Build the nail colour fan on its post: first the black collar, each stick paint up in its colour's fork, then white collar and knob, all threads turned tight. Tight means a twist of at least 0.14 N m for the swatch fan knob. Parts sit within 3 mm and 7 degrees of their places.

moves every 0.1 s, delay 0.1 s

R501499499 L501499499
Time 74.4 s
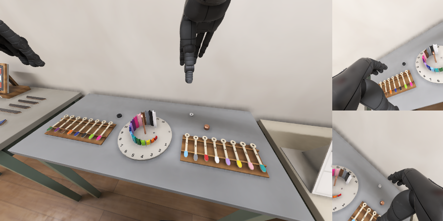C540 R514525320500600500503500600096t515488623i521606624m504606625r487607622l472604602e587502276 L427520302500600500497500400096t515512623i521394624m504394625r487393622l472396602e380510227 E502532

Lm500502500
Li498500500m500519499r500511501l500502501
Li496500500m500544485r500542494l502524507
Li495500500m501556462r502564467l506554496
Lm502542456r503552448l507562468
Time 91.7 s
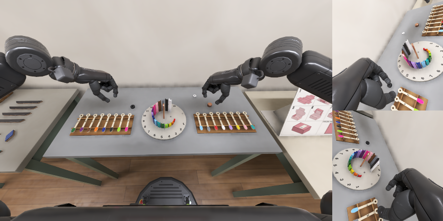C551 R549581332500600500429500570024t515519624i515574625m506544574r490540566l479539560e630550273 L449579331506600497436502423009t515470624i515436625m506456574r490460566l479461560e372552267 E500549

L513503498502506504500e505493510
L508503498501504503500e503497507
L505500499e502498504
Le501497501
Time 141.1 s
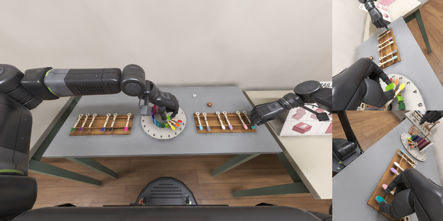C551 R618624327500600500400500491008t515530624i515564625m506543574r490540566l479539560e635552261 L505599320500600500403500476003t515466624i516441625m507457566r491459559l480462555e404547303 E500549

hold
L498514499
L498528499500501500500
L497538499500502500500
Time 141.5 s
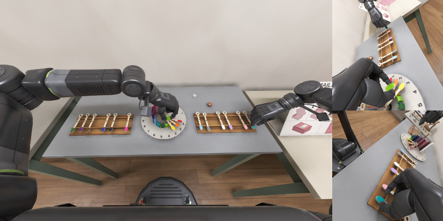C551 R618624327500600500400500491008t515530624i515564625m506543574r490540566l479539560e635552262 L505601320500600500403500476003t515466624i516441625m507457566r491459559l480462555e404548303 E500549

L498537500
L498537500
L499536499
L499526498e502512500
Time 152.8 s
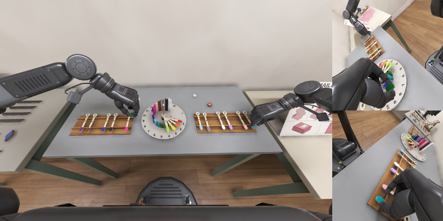C551 R619624327500600500400500491008t515530624i515564625m506543574r490540566l479539560e635552262 L470593320499600499400499509003t515467624i516442625m506456567r490460559l480462554e380549281 E500549

L570501499e547493544
L553503499501500499500e538497532
L533505499e525498519
L514506500
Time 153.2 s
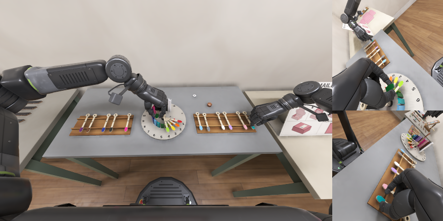C551 R618625327500600500400500491008t515530624i515564625m506543574r490540566l479539560e634552262 L494594319499600500400499509003t515467624i516442625m506456567r490460559l480462554e396546298 E500549

L503505499
L499502500
hold
hold
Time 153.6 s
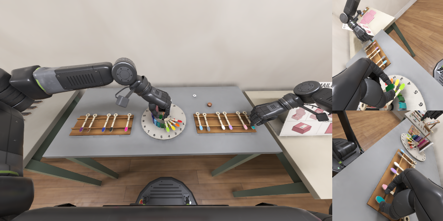C551 R618624328500600500400500491008t515530624i515564625m506543574r490540566l479539560e635552262 L497596320500600500400500509003t515467624i516442625m506456567r490460559l480462554e400546300 E500549

hold
hold
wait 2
L497499498
L497499497
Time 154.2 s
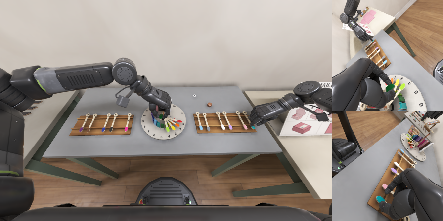C551 R618624327500600500400500491008t515530624i515564625m506543574r490540566l479539560e635552262 L497596320500600500400500509003t515467624i516442625m506456567r490460559l480462554e399546300 E500549

hold
hold
hold
L499502500
L499505500
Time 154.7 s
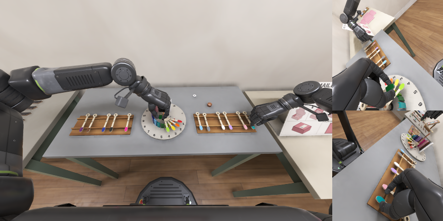C551 R618624327500600500400500491008t515530624i515564625m506543574r490540566l479539560e635552262 L496596319500600500400500509003t515467624i516442625m506456567r490460559l480462554e399546299 E500549

L499507500
L499507500
L499506500
L499505500
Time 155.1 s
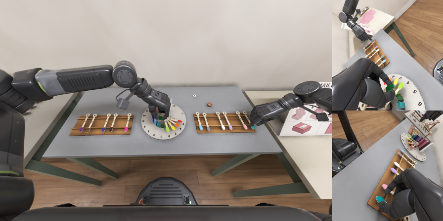C551 R618624327500600500400500491008t515530624i515564625m506543574r490540566l479539560e635552262 L496599319500600500400500509003t515467624i516442625m506456567r490460559l480462554e399548300 E500549

hold
hold
hold
Rt500498500i500502500 L500512499
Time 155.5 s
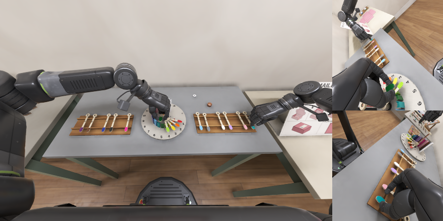C551 R618624327500600500400500491008t515530624i515564625m506543574r490540566l479539560e635552262 L496600320500600500400500509003t515467624i516442625m506456567r490460559l480462554e399549300 E500549

R499499499 L501526499500499500500
R499503499t500498500 L500535499
R500508499 L500535499e503514502
R500511499 L499535499500499500500
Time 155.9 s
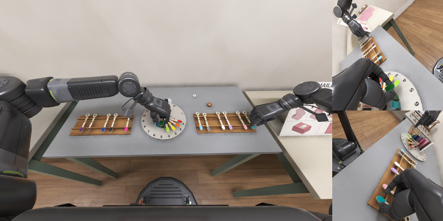C551 R618625327500600500400500491011t515528624i515565625m506543574r490540566l479539560e635552262 L497610320500600500400500508003t515467624i516442625m506456567r490460559l480462554e400553300 E500549

R500511498 L499533499
R499508499 L499524499
R498504499 L499514498
L499505499
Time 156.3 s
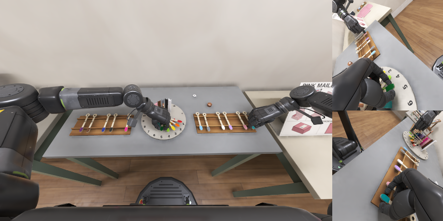C551 R619630327500600500400500491011t515528624i515566625m506543574r490540566l479539560e634554263 L497622320500600500400500508003t515467624i516442625m506456567r490460559l480462554e400558301 E500549

R499499499
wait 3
L499499499
Rt500503500i500497500 Lt501491498i501508498l500501501
Rt500505500i500495500 Lt500497499i500503499l500500501
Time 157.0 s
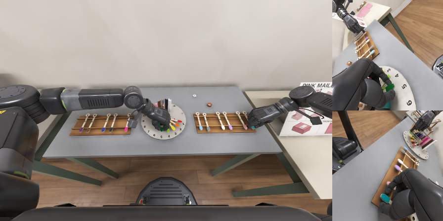C551 R619630327500600500400500491011t515528624i515565625m506543574r490540566l479539560e634554263 L497623319500600500400500508003t515467624i516442625m506456567r490460559l480462554e401559301 E500549

Rt500505500i500495500 L498499499t500501500i500499500l500499500
Rt500504500i500495500 Lt500502500l500499500
Rt500504500i501495500 Lt500502500i500498500
Rt500502499i500497499 Lt500502500i500498500
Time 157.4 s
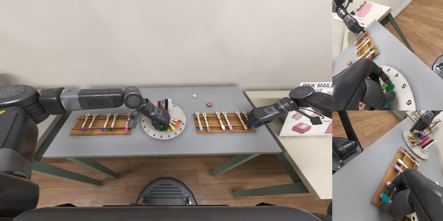C551 R618630327500600500400500491004t515532625i515561626m506543574r490540566l479539560e634554263 L497623319500600500400500508007t515470624i516440626m506456567r490460559l479461554e400559300 E500549

Rt500507497i501493497m500500498r500501499l500501498
Rt501512496i502489496m500500497r500500497l501500497 Li499497500m500500502r500500502l501500501
Ri502489496m500500497l501500497 Lt500499500m500500505l500500503
Rm500500497r500500497l501501497 Lt500499500m500500505r500499504
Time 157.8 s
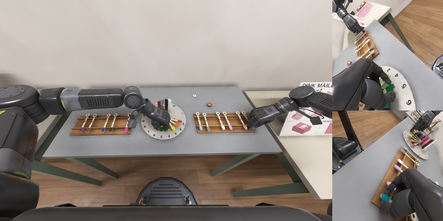C551 R618630327500600500400500491003t515533624i516559625m506543572r491540564l479539558e634554263 L497623319500600500400500508009t515471624i516438626m506456568r490460559l479462555e400559300 E500549

Rm500500497r500500497l501500497 Lm500500505r500500504l500500503
Rm500500497l500500498 Lm500500502r500500504l500499503
Rt502511497m500500497r499500497l500500498 Lm500500502r500501503l500500502
hold
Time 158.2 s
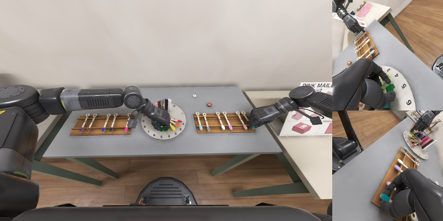C551 R618630327500600500400500491003t515533624i516559625m507543568r491540561l479539554e634554263 L497623319500600500400500508009t515470624i515436626m507456573r490460564l479461559e400559300 E500549

Rm500500497r500501497l500501498 Lr500500501
hold
Rm500500498r500501498l501499501
Rl501499501
Rm500500499
Rl501499501
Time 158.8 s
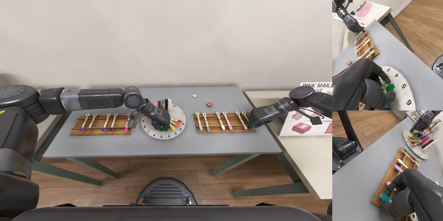C551 R619630327500600500400500491003t515533624i516559625m507544564r490541557l479539554e634554263 L497623319500600500400500508009t515470624i515436626m507456574r491460566l478461560e400559300 E500549

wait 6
L499495499
L499489499
L499481499
R499497499 L495477499500498500500
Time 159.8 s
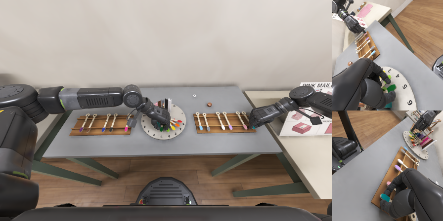C551 R619630327500600500400500491003t515533624i516559625m507544564r490541557l479538554e634554263 L497620319500600500400500508009t515470624i515436626m507456574r491460566l478461560e400559300 E500549

R499489499 L480481500500487500500e480484486
R498477499 L464489501500474500500
R494458499500501500500 L457496501500463500500
R488443498500502500500 L461499499500458500500
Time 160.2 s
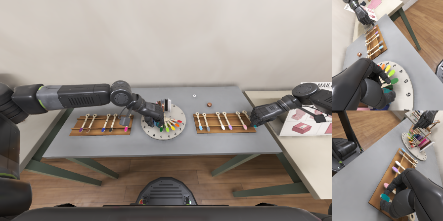C551 R618625327500600500400500491003t515533624i516559625m507544564r490541557l479538554e634553262 L488614320500600500401500485009t515470624i515436626m507456574r491460566l478461560e393553295 E500549

R476436498500505500500 L466500500500456500500
R462440497500507500500 L468501501500455500500
R447452497500508500500 L468502501500454500500
R435465497500508500500e500491496 L467502502501454500500
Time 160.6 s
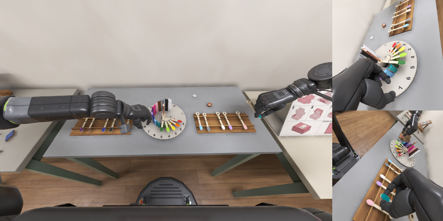C551 R608602327500600500400500497003t515533624i516559625m507544564r490541557l479538554e637549256 L475615320500600500426499433009t515470624i515436626m507456574r491460566l478461560e382553284 E500549

R427478497499509500500e498491503 L466502502501454500500
R425488497499509501500e497492509 L466502502500454500500
R423496496500509501500e494492516 L466503502500454500500
R423498496500509501500 L466502502500454500500
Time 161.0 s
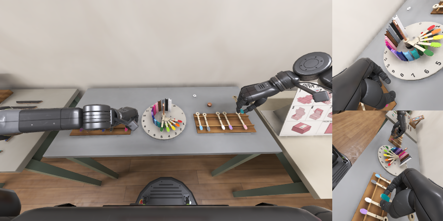C551 R581594326501600500400501509003t515533624i516559625m507544564r490541557l479538554e637546257 L462616321501600500478500402009t515470624i515436626m507456574r491460566l478461560e379557280 E500549

R423499496500509501500 L467503502500455501500e507503510
R424500497500508501500 L467504501499455501500
R424500497500508500500e477480541 L467503502499455501500
R424500497500509500500e470476545 L466503501499454500500
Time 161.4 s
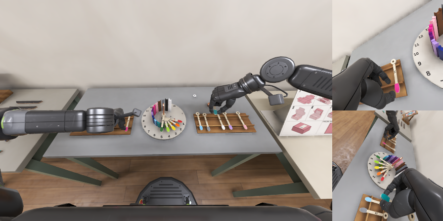C551 R551594324500600500402501520003t515533624i516559625m507544564r490541557l479538554e632541267 L449617322501600500537500407009t515470624i515436626m507456574r491460566l478461560e381559282 E500549

R423500497501509501500e462472547 L467503502499454501500
R422500496501509501500e454470548 L466503501499454501500e507496509
R423500496500509501500e445469547 L468504501499455501500e507482510
R424500496500508501500e437469544 L466504501500455501500e505473508
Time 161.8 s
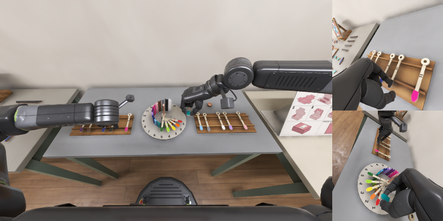C551 R522594322501600500405501531003t515533624i516559625m507544564r490541557l479538554e618531285 L437618322500600500584500445009t515470624i515436626m507456574r491460566l478461560e383560284 E500549

R426500497501507501500 L463504501500457501500e500480501
R431500497501505501500 L462506501500461500500e495492494
R446503497 L469510500500474500500e492500491
R466505499 L479513500500488500500e495506493
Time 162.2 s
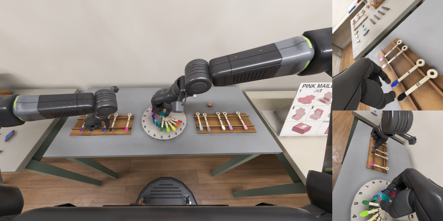C551 R495594321500600500408500539003t515533624i516559625m507544564r490541557l479538554e594520300 L423621323500600500600500497009t515470624i515436626m507456574r491460566l478461560e384553285 E500549

R485506499 L491510499e497505496
R497504500
hold
hold
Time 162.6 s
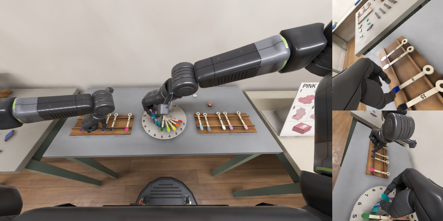C551 R489596321500600500408500539003t515533624i516559625m507544564r490541557l479538554e585520303 L419624323500600500600500502009t515470624i515436626m507456574r491460566l478461560e382554283 E500549

hold
hold
hold
hold
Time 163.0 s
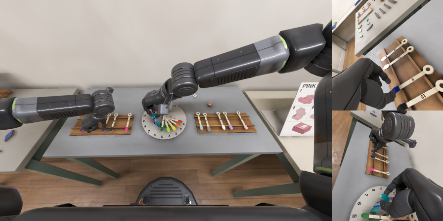C551 R489596321500600500408500539003t515533624i516559625m507544564r490541557l479538554e585520303 L419624323500600500600500502009t515470624i515436626m507456574r491460566l478461560e382554283 E500549

hold
R503500498 L503498499
R503500498 L504498500
hold
R502499499 L502499499500499500500
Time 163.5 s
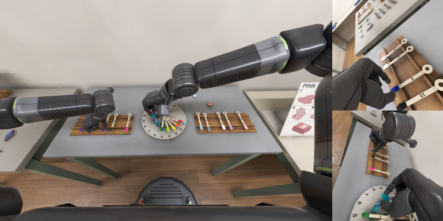C551 R490596321500600500408500539003t515533624i516559625m507544564r490541557l479538554e585520303 L420624323500600500600500502009t515470624i515436626m507456574r491460566l478461560e383554283 E500549

hold
hold
R501501500 L501498499
R501503500
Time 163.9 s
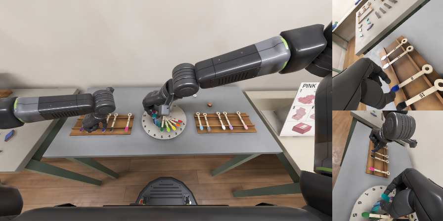C551 R490596321500600500408500539003t515533624i516559625m507544564r490541557l479538554e586520303 L420624323500600500600500503009t515470624i515436626m507456574r491460566l478461560e383554283 E500549

R501505500
R501505500
R501505500
R501504499
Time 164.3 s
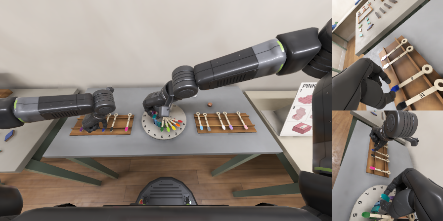C551 R490599321500600500408500539003t515533624i516559625m507544564r490541557l479538554e585522304 L420624323500600500600500503009t515470624i515436626m507456574r491460566l478461560e383554283 E500549

R501502499
hold
hold
hold
R502512499
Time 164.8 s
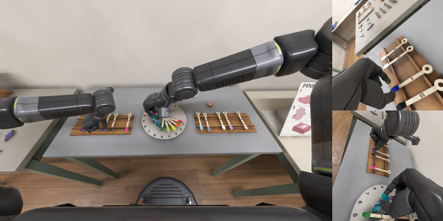C551 R490600321500600500408500539003t515533624i516559625m507544564r490541557l479538554e585522304 L420624323500600500600500503009t515470624i515436626m507456574r491460566l478461560e383554283 E500549

R502525499
R502533499
R501532499500499500500
R502533499
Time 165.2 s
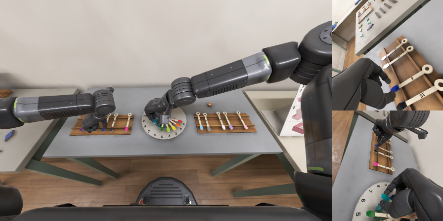C551 R490609321500600500408500539003t516533624i516559625m507544564r490541557l479538554e584527307 L420624323500600500600500503009t515470624i515436626m507456574r491460566l478461560e383554283 E500549

R501532499e495522508
R501523498
R501514498
hold
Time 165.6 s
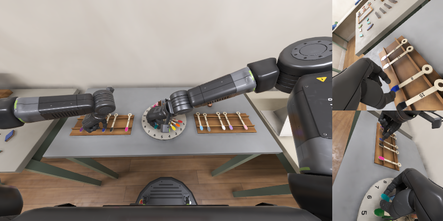C551 R490620321500600500408500538003t516533624i516559625m507544564r490541557l479538554e582535310 L420624323500600500600500503009t515470624i515436626m507456574r491460566l478461560e383554283 E500549

R501501499
hold
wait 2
Rt501508498i501492498l500499501
Rt500503499i500497499l500500501
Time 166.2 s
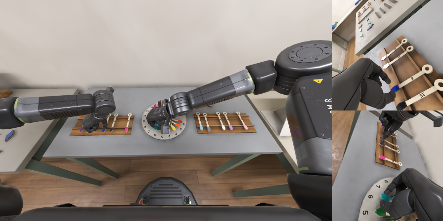C551 R490621321500600500408500538003t516533624i516559625m507544564r490541557l479538554e583537310 L420624323500600500600500503009t515470624i515436626m507456574r491460566l478461560e383555283 E500549

Rt500499500i500501500l500501500
Ri500501500l500501500
Rt500498500i500502500
hold
